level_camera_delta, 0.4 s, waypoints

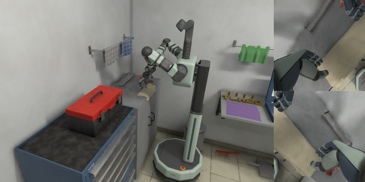R 152 759 1813, 25 96 -11, -88 28 38, 27, tips 13 19 104, 18 59 106, 3 59 105, -10 59 102. L 81 759 1646, 25 96 -11, 88 -28 -38, 26, tips 13 -20 104, 17 -58 105, 3 -58 105, -11 -59 103. Base. Camera 1734, 1 44 90, 100 -2 0

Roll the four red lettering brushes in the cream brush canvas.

R495500502500500501501t500500500i500500500m500501500r500500500 L495500503501500502499t500500499i500499500m500499500r500500500 B500500500
